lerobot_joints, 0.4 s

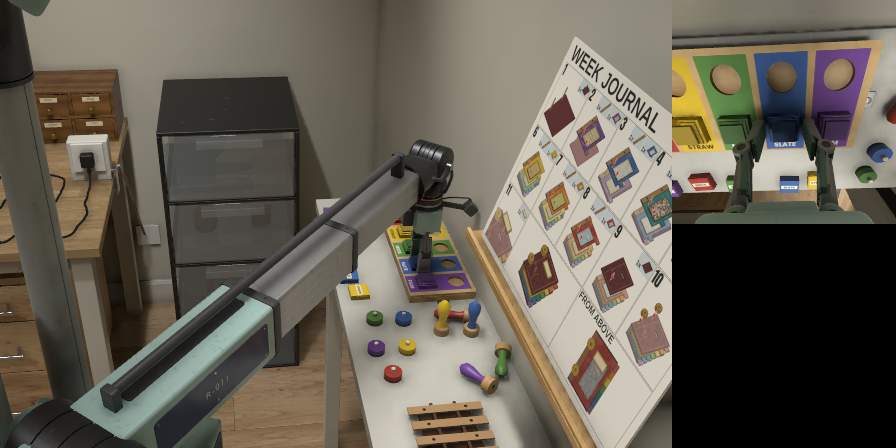R joints -64 92 194 202 0 -93 49, 421 770 886, 0 0 -100, 27 -96 0, 48. Torso joints 588. Base. Camera 401 -551 1788, -10 84 -53, 99 14 3
{"j1.pos": -64.3, "j2.pos": 92.4, "j3.pos": 194.5, "j4.pos": 201.6, "j5.pos": 0.1, "j6.pos": -92.5, "j7.pos": 48.7, "grip.pos": 50, "t1.pos": 587.8, "forward.pos": 0.0, "left.pos": 0.0, "turn_left.pos": 0.0}

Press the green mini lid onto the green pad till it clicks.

{"j1.pos": -64.8, "j2.pos": 93.5, "j3.pos": 194.3, "j4.pos": 201.3, "j5.pos": 0.1, "j6.pos": -93.7, "j7.pos": 49.2, "grip.pos": 50, "t1.pos": 587.8, "forward.pos": -0.2, "left.pos": -0.1, "turn_left.pos": 0.0}
